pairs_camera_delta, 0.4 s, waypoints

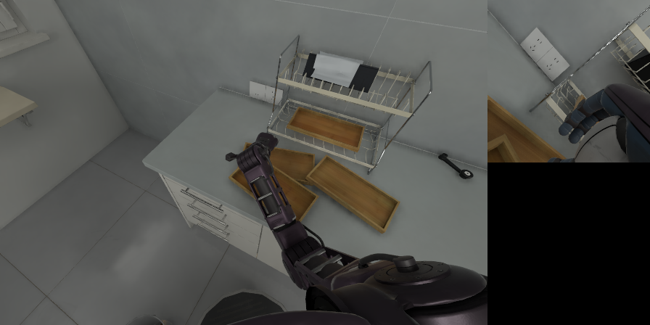R 71 -46 721, 19 30 93, 29 -93 24, 24, tips 13 21 104, 17 58 105, 3 58 105, -11 58 102, -23 60 92. Base. Head -16 52. Camera 1438, 0 -61 -79

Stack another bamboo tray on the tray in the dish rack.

position x=-88 y=+0 z=+9 rotation rx=+1.0 ry=+0.6 rz=+2.3 grip=+1 thumb thumb_x=+0 thumb_y=+0 thumb_z=+0 index index_x=+0 index_y=+0 index_z=-1 little little_x=+0 little_y=+0 little_z=+0
